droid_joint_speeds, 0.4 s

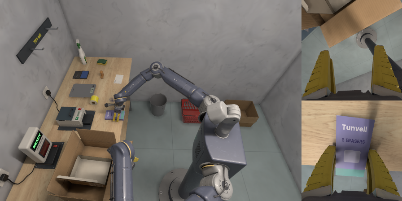R joints 97 39 -124 84 -106 58 24, 710 -314 10, 24 3 -97, 12 -99 0, 83. L joints 114 44 -94 120 -106 113 -162, 470 200 295, 0 0 -100, -35 -94 0, 110. Camera 314 489 1254, 8 -63 -77, -99 -15 1

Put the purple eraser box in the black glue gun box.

[0.00, 0.00, 0.00, 0.00, 0.00, 0.00, 0.00, 0.30, 0.00, 0.00, 0.00, 0.00, 0.00, 0.00, 0.00, 0.00]
